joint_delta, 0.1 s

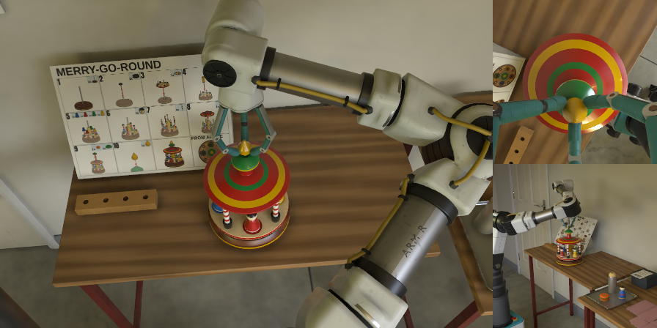R joints 123 54 -90 119 114 -101 -103, 506 -216 269, 0 0 -100, -98 18 0, 22, tips 0 -17 198, 15 9 198, -16 9 198. Torso joints 262. Base. Camera -40 -152 979, 58 -7 -81, -18 -98 -4

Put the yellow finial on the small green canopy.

R497502499505496504501485t500512496i483491493m516491493 B500500500
